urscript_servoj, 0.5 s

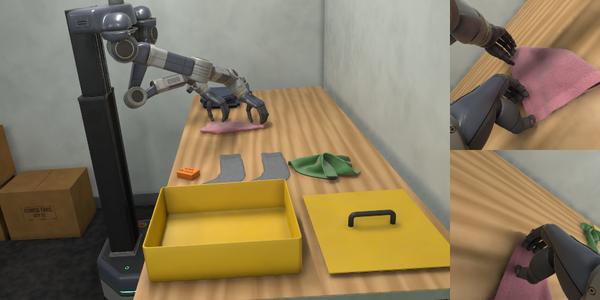R joints -22 66 -92 38 36 -70 97, 573 110 24, 1 0 -100, 94 -34 1, 39, tips 15 20 124, 21 74 125, 4 74 125, -13 75 122, -28 77 109. L joints 75 -28 -49 114 10 -71 -55, 385 174 23, 2 -1 -100, -94 34 -2, 39, tips 14 -20 124, 21 -74 125, 4 -74 125, -13 -75 121, -28 -77 110. Torso joints 625. Base. Camera 484 -1746 639, -4 93 -38, 100 1 -8
servoj([-0.3759, 1.1583, -1.6020, 0.6715, 0.6247, -1.2265, 1.6863]) # right
rq_move(151) # right
set_thumb([0.015, 0.020, 0.124]) # right
set_index([0.021, 0.074, 0.125]) # right
set_middle([0.004, 0.074, 0.125]) # right
set_ring([-0.013, 0.075, 0.122]) # right
set_little([-0.028, 0.077, 0.109]) # right
servoj([1.3130, -0.4841, -0.8559, 1.9863, 0.1785, -1.2390, -0.9672]) # left
rq_move(150) # left
set_thumb([0.014, -0.020, 0.124]) # left
set_index([0.021, -0.074, 0.125]) # left
set_middle([0.004, -0.074, 0.125]) # left
set_ring([-0.013, -0.075, 0.121]) # left
set_little([-0.028, -0.077, 0.110]) # left
set_torso([0.625])
set_base([0.000, 0.000, 0.0000])

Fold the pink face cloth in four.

servoj([-0.3968, 1.1416, -1.5977, 0.6274, 0.6200, -1.1974, 1.6837]) # right
rq_move(150) # right
set_ring([-0.012, 0.075, 0.122]) # right
servoj([1.3082, -0.4797, -0.8400, 1.9524, 0.1922, -1.2095, -0.9828]) # left
set_thumb([0.015, -0.020, 0.124]) # left
set_base([0.000, 0.000, -0.0002])
